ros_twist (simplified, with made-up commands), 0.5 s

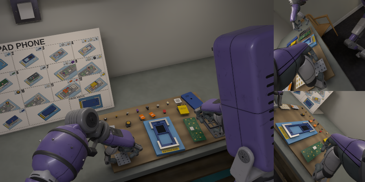R 422 -104 46, -1 0 -100, 96 28 0, 26, tips 16 19 107, 16 75 108, 6 44 75, -10 40 66. L 441 196 10, 0 0 -100, 7 100 0, 25, tips 16 -19 106, 17 -75 108, 6 -43 74, -10 -41 66. Base. Camera -103 397 761, 71 -32 -63, -41 -91 0

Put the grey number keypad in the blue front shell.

right_twist: {linear: {x: 0.000, y: 0.000, z: 0.000}, angular: {x: 0.00, y: 0.00, z: 0.00}}
right_gripper: {position: 0.026}
right_thumb: {thumb_x: 0.000, thumb_y: 0.000, thumb_z: 0.000}
right_index: {index_x: 0.000, index_y: 0.000, index_z: 0.000}
right_middle: {middle_x: 0.000, middle_y: 0.000, middle_z: 0.000}
right_ring: {ring_x: 0.000, ring_y: 0.000, ring_z: 0.000}
left_twist: {linear: {x: 0.000, y: 0.000, z: 0.000}, angular: {x: 0.00, y: 0.00, z: 0.00}}
left_gripper: {position: 0.021}
left_thumb: {thumb_x: 0.000, thumb_y: -0.009, thumb_z: 0.000}
left_index: {index_x: 0.000, index_y: 0.008, index_z: 0.000}
left_middle: {middle_x: 0.000, middle_y: -0.002, middle_z: 0.001}
left_ring: {ring_x: 0.000, ring_y: 0.002, ring_z: 0.000}
cmd_vel: {linear: {x: 0.000, y: 0.000}, angular: {z: 0.000}}
